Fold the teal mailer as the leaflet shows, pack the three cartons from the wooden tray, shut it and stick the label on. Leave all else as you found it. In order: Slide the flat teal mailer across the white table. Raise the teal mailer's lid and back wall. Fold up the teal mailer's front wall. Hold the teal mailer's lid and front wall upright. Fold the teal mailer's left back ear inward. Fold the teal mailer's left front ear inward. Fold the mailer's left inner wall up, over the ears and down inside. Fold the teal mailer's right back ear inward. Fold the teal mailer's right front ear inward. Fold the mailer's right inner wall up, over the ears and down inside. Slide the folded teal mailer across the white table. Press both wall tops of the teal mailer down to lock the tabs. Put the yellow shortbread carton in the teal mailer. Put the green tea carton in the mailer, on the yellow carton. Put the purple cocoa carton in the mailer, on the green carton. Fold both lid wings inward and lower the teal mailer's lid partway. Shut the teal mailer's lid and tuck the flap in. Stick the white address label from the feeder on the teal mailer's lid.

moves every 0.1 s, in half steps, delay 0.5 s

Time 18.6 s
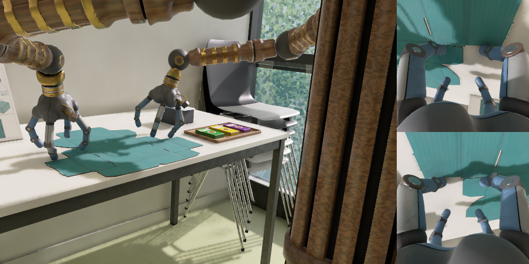C514 R464589603472596500404472499107t500437678i565500679m500564679r435500679e587501598 L397589533499596528502528404107t500562678i564500679m500436679r436500679e403500410

Rt500496500 Lt500506501 B469500500
R496508504t500498500 Lt500504500 B486500500
Rt500499500
Rt500500501 Lt500503500
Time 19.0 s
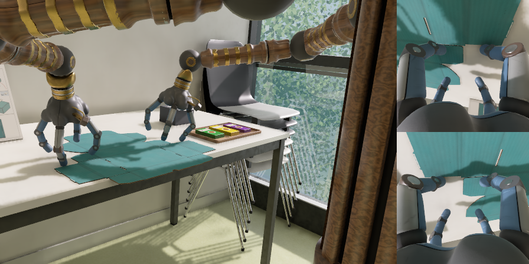C514 R479589588472596500404472498113t500431679i565500679m500564679r435500679e602501585 L412588518499596529501529404113t500568679i564500679m500436679r436500679e417500396

Rt500502501
Rt500503501 Lt500500501
Rt500503501 Lt500498501
Rt500503501 Lt500498501
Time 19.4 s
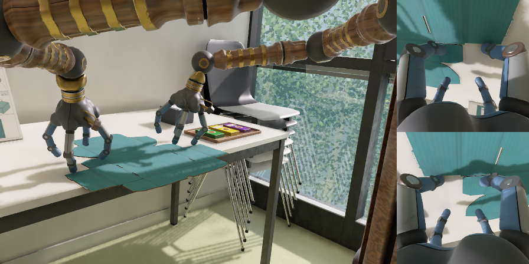C514 R485589582472596500404472499115t500430679i565500679m500564679r435500679e607501579 L418589512499596528502528404114t500569679i564500679m500436679r436500679e423501390

Rt500504500 Lt500497500
Rt500504500 Lt500497500
Rt500504500 Lt500497500
R500496500500500500500t500501500i502500500m500502500r498500500 L500498500500500500500i499500500m500501500r501500500
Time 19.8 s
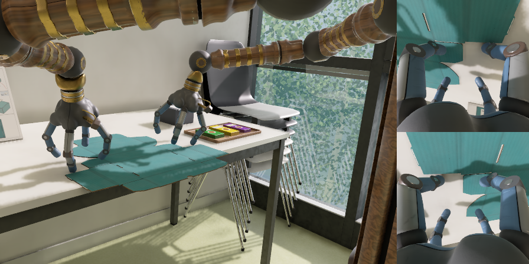C514 R485589582473596500404473499113t500432679i565500679m500564679r435500679e606501579 L418589512499596527503527404114t500569679i564500679m500436679r436500679e423500391

R498470502498502500500t500494500i508500500m500508500r492500500 L500480500t500493500i493500500m500507500r507500500
R496440504496506504500t500486500i513500500m500513500r487500500 L500458502t500489499i488500500m500512500r512500500
R502442502490514504500t500484500i515500500m500515500r485500500 L514456495506500504500t500488499i488500500m500512500r512500500
R504470500484524505500e508502500 L529470487506500510500t500488500i488500500m500512500r512500500
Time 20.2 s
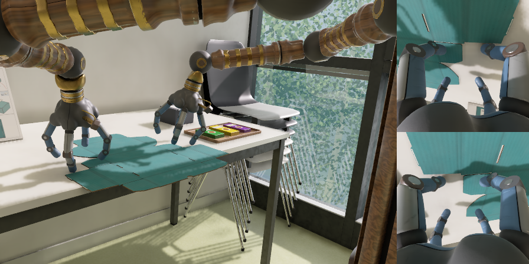C514 R485589582473596500404473499110t500435679i565500679m500564679r435500679e606501579 L417589512499596527502527404112t500567679i564500679m500436679r436500679e423500391

R504490502480528507500e508514498 L541486482507498516500t500489500i488500500m500512500r512500500e497490480
R502494502478528505500 L547494480509498516500t500489500i488500500m500512500r512500500e497490478
R504494502478528505500 L553498479509498516500t500488500i488500500m500512500r512500500
R504494502480528503500 L553498477509498516500t500489500i488500500m500512500r512500500
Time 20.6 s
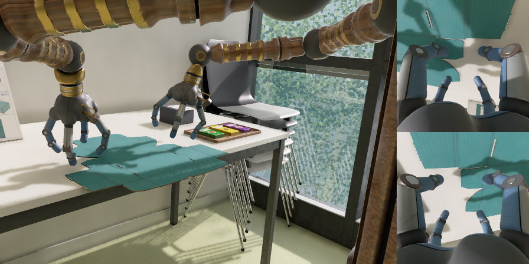C514 R484580583472596497404472505134t500423679i576500679m500576679r424500679e608498580 L418583513498596528502528404091t500556678i554500679m500446679r446500679e422497390

R504492502478528503500 L555498477509498516500t500489500i488500500m500512500r512500500
R504494500478528503500 L553498477509498518500t500488500i488500500m500512500r512500500
R504494502478526501500 L551498477509498518500t500489500i487500500m500512500r513500500
R504492502478526501500 L553498477509498516500t500488500i487500500m500513500r513500500e504518502
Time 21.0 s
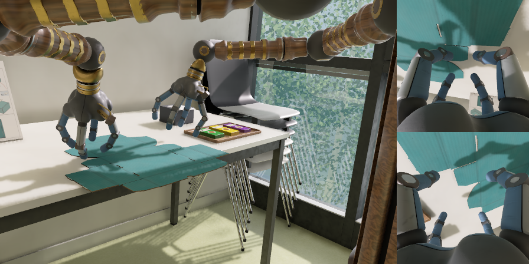C514 R485579583468594489409472530143t500418679i582500679m500581679r418500679e611501579 L428581509486593533500533406062t500541679i540500679m500460679r460500679e422495384

R504494502478526501500 L553498477509498516500t500488500i489500499m500511499r511500499e504516508
R502494502476526499500 L553498479509498516500t500494497i491500495m500509495r509500495
R502492502476526499500e498508498 L553498477509498516500t500499500i498500500m500502500r502500500
R504494500476526499500e500510498 L551500477507498518500t500498499i497500499m500503499r503500499
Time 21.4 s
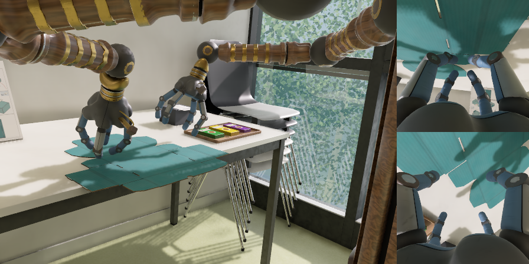C514 R485577584464591480418479553144t500418679i582500679m500581679r418500679e614505578 L439580505474588539497539408033t500527679i526500679m500474679r474500679e423499381

R504492500476526497500 L551500477507498518500t500489495i486500492m500514492r514500492
R504494500476524497500 L553498479509498518500t500500501i500500501m500499501r500500501
R504494500476524497500 L551500481509498516500t500501500i499500500m500501500r501500500
R504492502476524495500 L549504484509498514500t500502501i500500501m500500501r499500501e512530535
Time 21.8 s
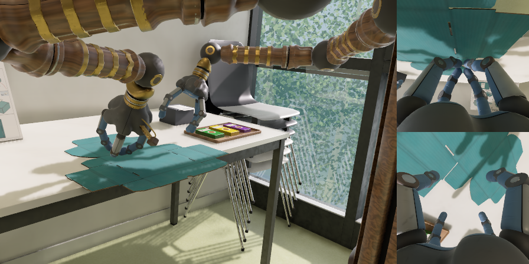C514 R485576584459587472431491572144t500418679i582500679m500581679r418500679e615508578 L450580501463582544493545411012t500517677i515500677m500485677r485500677e424504381

R504492502476524495500 L544508492509498512500i501500500m500499500r499500500
R502494500474524495500 L538514500508498510500t500494497i491500495m500508495r509500495
R502494500474524495500 L536518504508500510500t500488493i483500489m500517489r517500489
R502492500474522493500 L536518506508500510500t500488493i482500489m500518489r518500489
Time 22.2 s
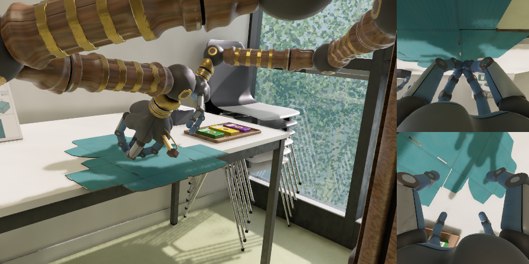C514 R486574584456582464446507584144t500418679i582500679m500581679r418500679e617511577 L461579497452573548488549414009t500515678i513500677m500486677r487500677e426511387

R504492502474522493500e492506498 L536518504508500508500t500494497i490499494m500511494r510500494
R502492500474520493500e494506496 L536518504508500508500t500500501i499499500m500501500r501500500
R504494500474520493500e490508498 L534516504508500508500t500503501i502500501m499498501r498500501
R502494498474520491500 L534518504506500508500t500501500
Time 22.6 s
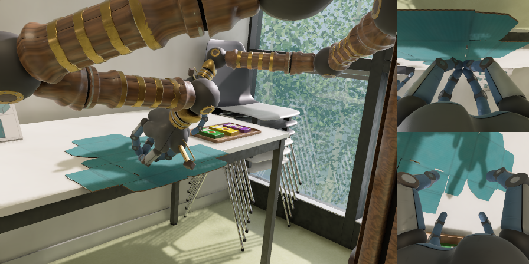C514 R486573585452577457463527589144t500418679i582500679m500581679r418500679e617514576 L470582497446566552484553417004t500512676i510501676m500489676r490500676e429518395

R504492502474520491500 L534516506508500508500t500502501i503500502m499497502r496500502e524526539
R502492500474520491500 L534516506508500508500t500497499i497500498m499503498r503500498
R494496504474520491500 L524514503504500506500t500493496i490500494m500510494r510500494
R484500507474518493500 L510512500502500502500t500490494i486500491m500514491r514500491
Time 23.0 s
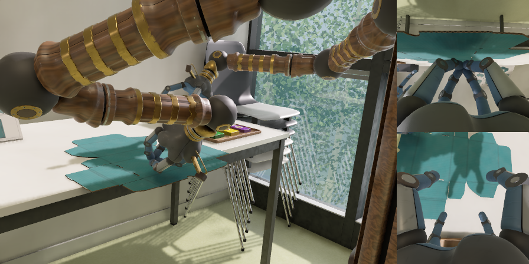C514 R487572585449570450480547586144t500418679i582500679m500581679r418500679e617516575 L477586499442559556481557420007t500514677i511501677m500488677r489500677e433525402

R480504509474516495500 L500510498t500496498i494500497m500506497r506500497
R478504509474516495500 L498508496t500501501i501500501m500499501r499500501
R480502509474516495500 L500508496
R480502509474516495500 L502508498
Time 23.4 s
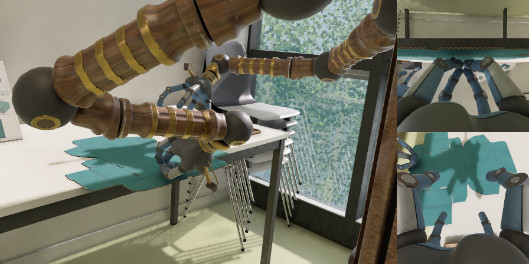C514 R487570586446563444497565576144t500418679i582500679m500581679r418500679e616517574 L484589501439553559478559423005t500513677i511500676m499488676r489501676e438531410

R480502509474516493500 L502510498
R480502509474514493500 L500510498
R480504509472512493500 L500510496
R478504509472512493500e446498493 L500510496t500497499i496500498m500504498r504499498
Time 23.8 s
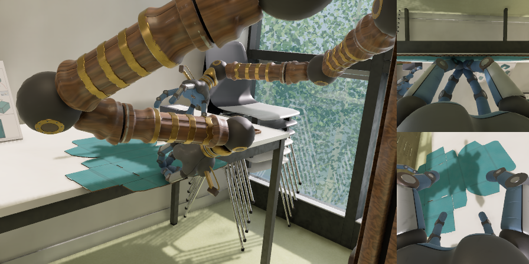C514 R482571588442554439509579561144t500418679i582500679m500581679r418500679e609521573 L484591501439553559478560423007t500514677i512500677m500487677r488501677e438532409

R474512499478510493500 L500510498t500499500i498500499m500503499r503499499
R469520487484508495500 L500508498t500498499i497500498m500504498r504500498
R463518472490506496500 Lt500502502i503500502m500498502r497500502
R460506462 L502502498
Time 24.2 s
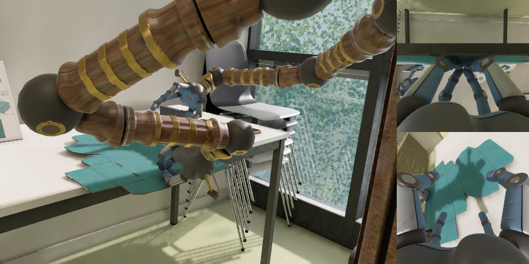C514 R477572591438544435520589541144t500418679i582500679m500581679r418500679e601523571 L484594501439553559478560423007t500514677i512500677m500487677r488501677e439533409

R460496456 L502500498i503500502
R460496456 Lt500502501
R460498456e480502495
R462498462
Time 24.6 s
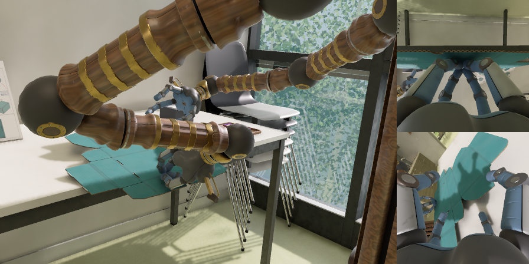C514 R470575589436537433526593526144t500418679i582500679m500581679r418500679e593525568 L484595500439553559478560423006t500513677i512500677m500487677r488500677e439534409

R479498477 Lt500503501
hold
hold
R500498496 L498478502
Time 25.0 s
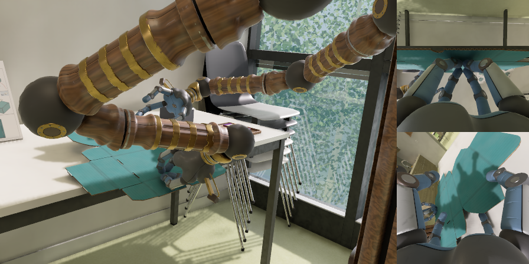C514 R462575579436537433527593526144t500418679i582500679m500581679r418500679e590526567 L484596500439553559478560423009t500514678i514500679m500485679r486500679e439534409

R500496494 L492458504
R500496494 L488454509
L483462513t500499500
R500496494502498502500 L471476527e488476503
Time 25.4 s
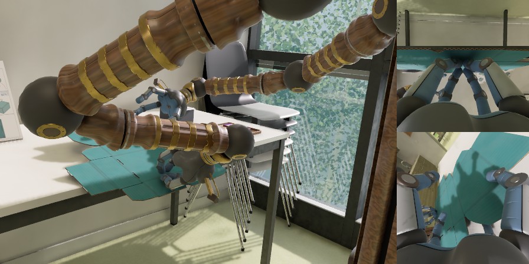C514 R459575577436538433527593527144t500418679i582500679m500581679r418500679e590527567 L484595500439553559478560423010t500514678i514500679m500485679r486500679e439534409

L458492542e488474503
R500496496 L452500546e490478500
R502496496 L454502544e490480500
R502496494500500502500 L466506534e494486502
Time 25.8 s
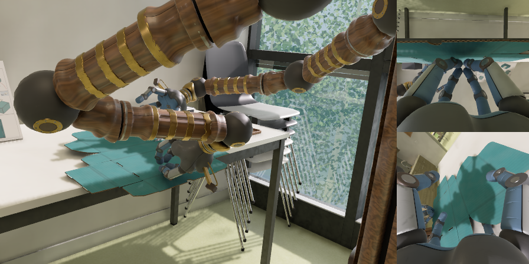C514 R459575576436537433526593527144t500418679i582500679m500582679r418500679e590527567 L481587503439553559478560423011t500516679i515500679m500485679r486500679e437530408

R500496494 L479510521
L490516508
R500496496 L496520500
L500522498
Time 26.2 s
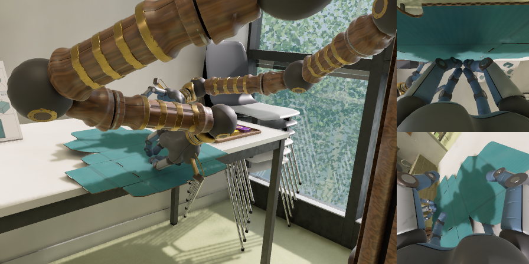C514 R458575575436537433525593528144t500418679i582500679m500582679r418500679e590527567 L471587512439553559478560423010t500515679i515500679m500485679r486500679e435525409

R502494492502498504500 L502520498
R507484482511494513500 L502514498
R511476471519490523500t500503500i498500500m499500500r502500500
R515474469521488529500t500504500i496500500m500495500r504500500 Lt500505502i503503501
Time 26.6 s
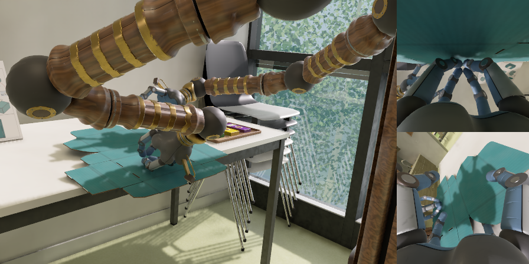C514 R458575575436537433525593527144t500418679i582500679m500582679r418500679e590527567 L468590515439553559478560423010t500515679i515500679m500485679r486500679e435526409

R516476467521488529500t500510500i488500500m500486501r512500500 Lt500506503i504504502
R516478465521490529500t500518499i475500498m500472499r525500498e534522494 Lt500507503i505505502
R516480465521490529500t500519498i473500497m500469497r527500497 Lt500508504
R518484467521490529500t500516497i476500496m500471496r524500496 Lt500509505i506506503
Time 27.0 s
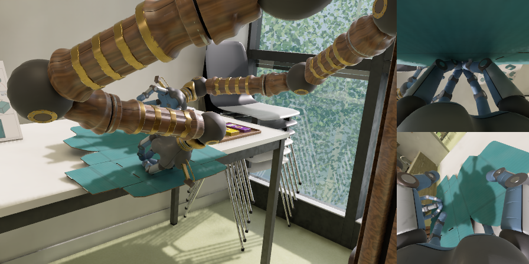C514 R460572572435536433514592535146t500419679i581500679m500584679r419500679e595529567 L468592515439553559478560423006t500511677i512497678m499485679r486500679e435527408

R521486469521490529500t500494500i510500501m500505500r490500501 Lt500510506i507507504
R525488471521490529500t500487502i520500503m500517502r480500503 Lt500511506i507508504
R529492475521492527500t500498502i509500502m499508502r491500502 Lt500513507
R529494477523492527500t500499500i504500500m499502500r496500500e531528480 Lt500514507i508509504
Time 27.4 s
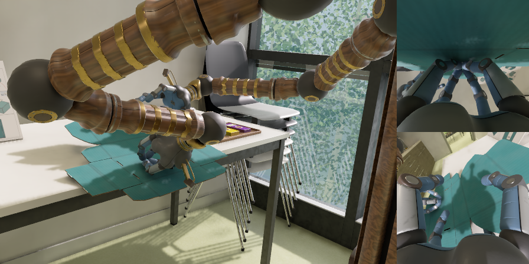C514 R463567565432532433490586551108t500437678i559500678m500564678r441500678e604535565 L468591515439553559478560423006t500510676i512497677m499485679r486500679e435527408

R529494477523492529500i498500500m499501500r502500500e529526481 Lt500515507i509509504
R529498477523492527500t500497500i503500500m499494499r497500500 Lt500516507i509510504
R529500477525492525500t500501500i499500500m499498500r501500500 Lt500516508i510510505
R529502477527492525500t500507500i492500499m499490500r508500499 Lt500517508i510510505
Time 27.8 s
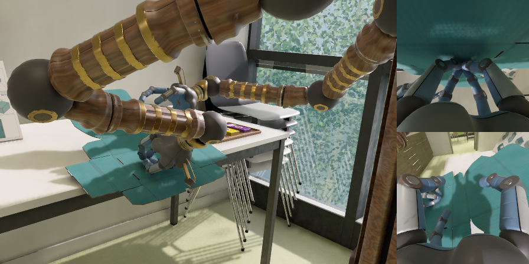C514 R469565559430528434469571563123t500432679i567500679m501575679r433500679e612543561 L469591515439553559478560423006t500510676i512497677m499485679r485499679e435527408

R527504475527492523500t500513498i482500497m499480499r518500497 Lt500518509i511510505
R529504475527492523500t500520496i471500493m499466495r529500493 Lt500518509i511510505
R531504472527492523500t500519495i473500492m499464494r527500492e529524473 Lt500519509i512510505
R531506470527492523500t500494502i511500503m499493500r489500503e529524473 Lt500519508
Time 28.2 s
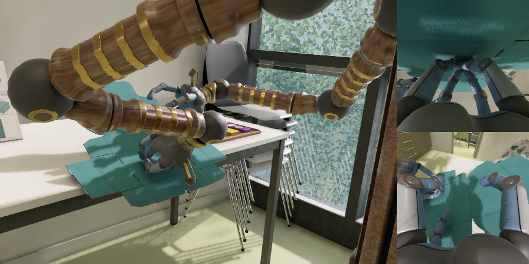C514 R475564555428524435452550572126t500433679i566500679m501578679r434500679e620549556 L469591515439552559478560423006t500511676i512498678m499485679r485500679e435527409

R533508472529492523500t500490504i517500506m500500502r483500506e527524471 Lt500519508i512509505
R535510472529490523500m501504503e525526469 Li513508505
R533512472527490523500t500501501i503500502m501500501r497500502e520524467 Lt500518507
R531514472527490523500t500504499i493500499m501493498r507500499 Lt500518507i514507505
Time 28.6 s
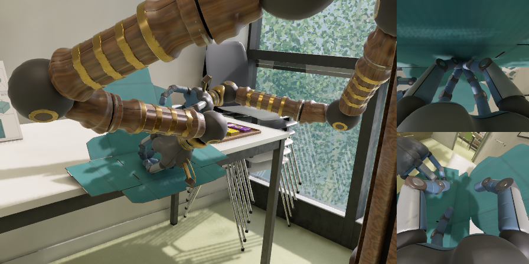C514 R481566550427524436441523577082t500453675i539500673m500555677r461500673e626556549 L469591515439553559477560423008t500513678i512500678m499485679r485500679e435527409

R531518472529490523500t500509497i484500496m501483495r516500496
R531522472529488523500t500517495i473500491m501471491r527500491 Li514506506
R529526475527488521500t500517495i475500491m501471491r525500491 Lt500517507i515506506
R529528475527490521500t500509498i487500496m501483495r513500496e514522465 Li515505506
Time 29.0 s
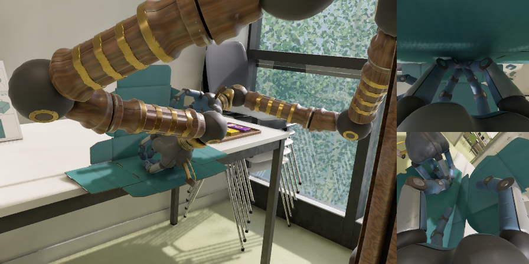C514 R489568544426524437434495575097t500444679i555500679m499561680r445500679e633562541 L469591516439553559478560423010t500514679i513502678m499485679r485500679e435527409

R527530477527492521500t500489505i522501508m501510505r481500507e516520465 Lt500516506
R517520483517494513500i530501510m501514506e507512480 Lt500515506i515504506
Ri530501508m501514505r481500506e500500498
Ri508500502m500508503
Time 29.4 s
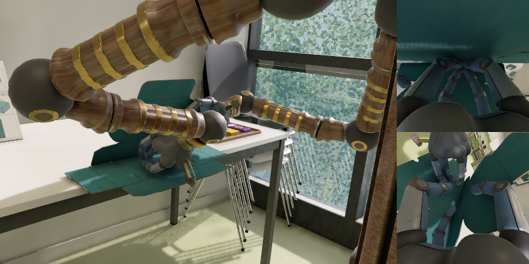C514 R496573539427524436432467566061t500461674i531500672m499541674r470500672e637568532 L469591516439553559478560423011t500515679i513502678m499485679r485500679e435527409

Ri497500499m500503501 Lt500513505i514503505
Ri493500498m500499500
Ri495500499m500496499 Lt500512505
Rm500495499 Li514503505
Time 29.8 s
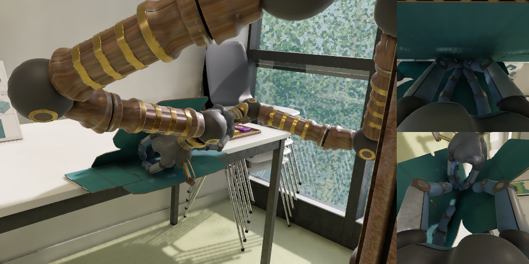C514 R500577536426524437435452558083t500451679i554500680m500553680r453500678e640571526 L469591516440553559478560423012t500516679i514502679m499485679r485500679e435527408

Rm499494499 Lt500511505
R500500500m499493498 Li514503505
Rm499493498
R500500500m499494498 Lt500511504
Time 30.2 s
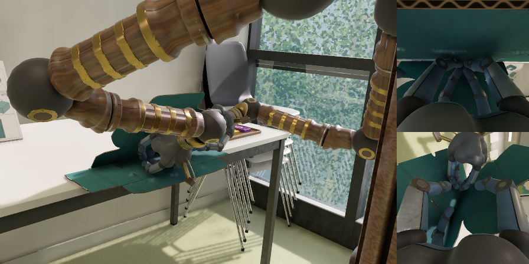C514 R500577536427524436434452558087t500450679i551500679m501557681r451500679e640571527 L469591516440553560478560423012t500516679i514501679m499485679r485500679e435526408

Rm499494498 Lt500510504i514503505
hold
hold
Rm499496499 Li514503504
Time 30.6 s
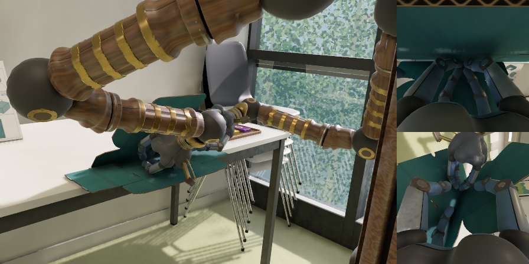C514 R499577536427524436434452558083t500450679i550500679m501552680r451500679e640571527 L469591515440553560478560423011t500516679i515501679m499485679r485500679e435526408

R492492504494502494500 Lt500509504
R481478515481506485500
R471470521475508479500m499499500r499500500
R467468526473510477500 Li515504506
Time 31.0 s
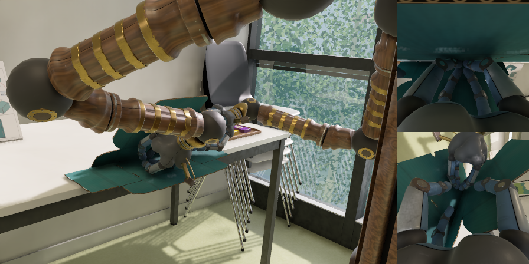C514 R499577536427524436434452558080t500450679i550500679m500550678r451500679e640571527 L469591515440553560478560423011t500515679i515500679m499485679r485500679e435526408

R469472526473510477500t500497499i503500499m499503500r497500500 Lt500508504
R469478524473510477500m499504500
R469482524471510477500t500496500i505500500m499506500r496500500e478472541
R469486524471510477500t500496500i505500500m499507500r495500500e478472539 Li515504507
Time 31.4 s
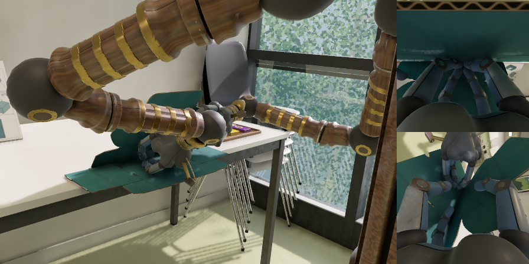C514 R496573539427524436432466565078t500450679i550500679m500548678r450500679e637568533 L469591515440553559478560423011t500515679i514500678m499485679r485500679e435526408

R469486524473510479500t500495500i506500500m499508500r494500500e476474533
R469488524473510479500t500494500i506500500m500508500r494500500
R469492524473510477500m500507500r495500500 Lt500507503i515505505
R469492524473508477500t500496500i505500500m501504500r495500500
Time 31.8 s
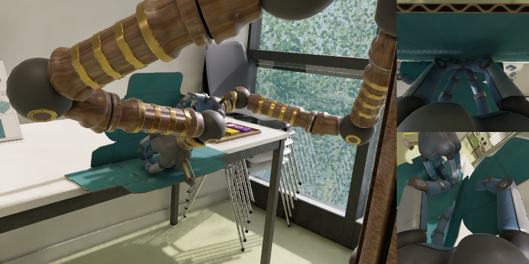C514 R488568545427524436433494574086t500447678i553500678m499553678r447500679e632561542 L469591515440553559478560423011t500515679i514499678m499485679r485500679e435526408

R471494523473508477500t500495500i505500500m501503500r495500500
R473496519473508477500i505500500r496500500
R475496519475508477500t500496500r496500500e471470529
R475496521475508475500 Lt500506503
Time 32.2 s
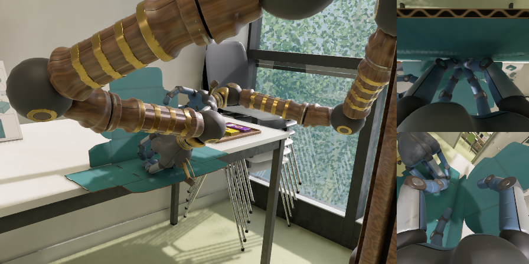C514 R481566550427524436439522577103t500440679i559500678m499562679r441500679e626556549 L469591515440553559478560423011t500515679i515499680m499485679r485500679e435526408

R473500521475508475500
R471504519475506473500
R471506521477508473500 Li515506505
R471506521479508473500 Lt500506502
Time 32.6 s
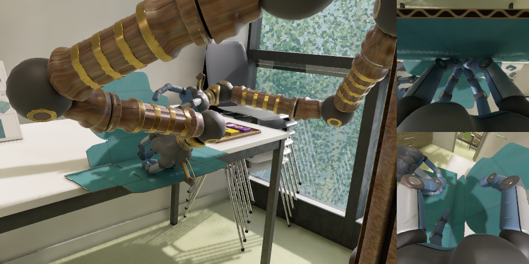C514 R475565555429524434450547572110t500435679i564500678m500565679r436500679e619550555 L469591515440554559478560423011t500515679i514499679m499485679r485500679e435526408

R494508532483506479500e477470521
R535504552491504488500e505476518
R565500569e525484511
R576498574e526486509 Lt500505503
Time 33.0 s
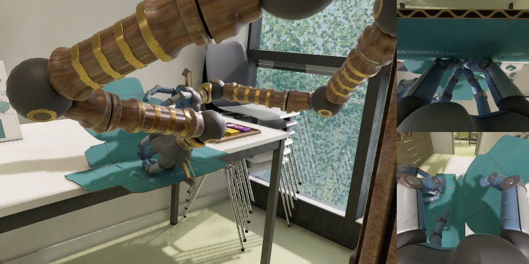C514 R469566560430527433466570563111t500434679i565500678m500565679r434500679e611543560 L469591515440554559478560423011t500515679i514499679m499485679r485500679e435526408

R570502543508498498500t500505500i495500500m500495500r506500500e536488508 L500506498i515507506
R557506487520496491500t500511500i489500500m500489500r511500500e556488505 L500492498
R548508450529492487500t500512500i488500500m500488500r512500500 L500480498t500511502i521507505m501494500r494500500
R547508438531490484500t500512500i488500500m500488500r512500500 L506472494t500512499i525505502m501489500r488500500
